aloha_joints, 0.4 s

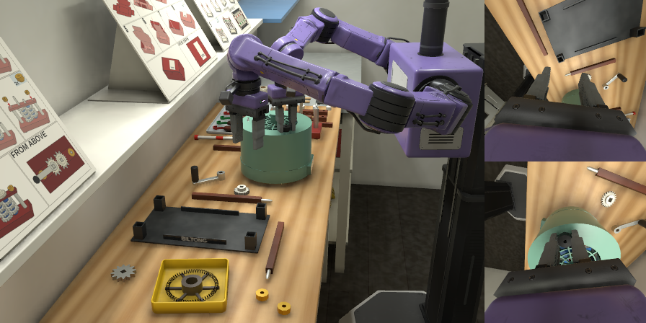R joints 116 5 78 83 85 102 -66, 450 72 178, 0 0 -100, 95 32 0, 25. L joints 114 52 82 84 58 128 39, 544 307 232, 0 0 -100, 79 -61 0, 55. Torso joints 730. Base. Camera 467 1473 704, 7 -91 -41, -100 -6 -3
[1.993, 0.916, 1.426, 1.475, 1.015, 2.230, 0.680, 0.58, 2.019, 0.087, 1.366, 1.455, 1.483, 1.782, -1.152, 0.27, 0.730, 0.000, 0.000, 0.000]

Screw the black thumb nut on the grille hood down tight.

[1.992, 0.916, 1.426, 1.474, 1.015, 2.230, 0.679, 0.58, 1.999, 0.093, 1.387, 1.458, 1.454, 1.797, -0.167, 0.00, 0.730, 0.000, 0.000, 0.000]
